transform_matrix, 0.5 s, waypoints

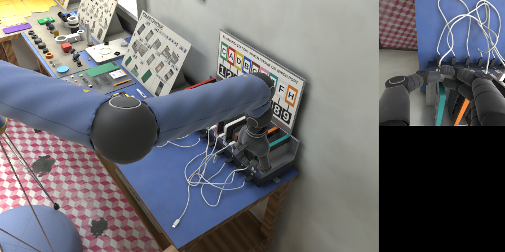R 777 -668 111, 18 13 -98, -2 99 13, 0, tips 0 -14 159, 15 5 161, -15 13 162. Base. Camera 107 -1206 1001, 45 60 -66, 81 -59 1
matrix: -0.984 -0.018 0.177 0.777 0.005 0.992 0.128 -0.668 -0.178 0.126 -0.976 0.111; gripper: 0.000; thumb: 0.000 -0.014 0.159; index: 0.015 0.005 0.161; middle: -0.015 0.013 0.162
base: 0.000 0.000 0.000

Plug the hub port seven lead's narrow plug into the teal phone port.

matrix: -0.984 -0.018 0.178 0.778 0.005 0.992 0.128 -0.667 -0.179 0.127 -0.976 0.111; gripper: 0.004; thumb: 0.000 -0.016 0.158; index: 0.015 0.014 0.159; middle: -0.015 0.015 0.159
base: 0.000 0.000 0.001
